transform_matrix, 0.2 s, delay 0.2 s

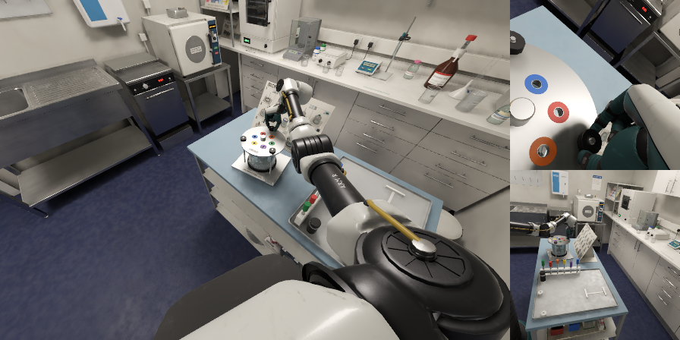R 658 -407 181, 0 0 -100, 90 43 0, 11, tips 16 28 124, 15 65 125, 7 44 68, -10 40 60, -21 39 54. Base. Head -25 50. Camera 63 -38 688, 58 -27 -77, -42 -91 0
matrix: -0.427 0.904 -0.005 0.658 0.904 0.427 0.001 -0.407 0.003 -0.004 -1.000 0.181; gripper: 0.011; thumb: 0.016 0.028 0.124; index: 0.015 0.065 0.125; middle: 0.007 0.044 0.068; ring: -0.010 0.040 0.060; little: -0.021 0.039 0.054
base: 0.000 0.000 0.000
head: -0.437 0.871

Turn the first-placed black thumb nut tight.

matrix: -0.332 0.943 -0.004 0.657 0.943 0.332 0.002 -0.407 0.003 -0.003 -1.000 0.181; gripper: 0.000; thumb: 0.018 0.061 0.110; index: 0.022 0.030 0.108; middle: 0.007 0.044 0.063; ring: -0.010 0.041 0.057; little: -0.021 0.040 0.052
head: -0.435 0.872
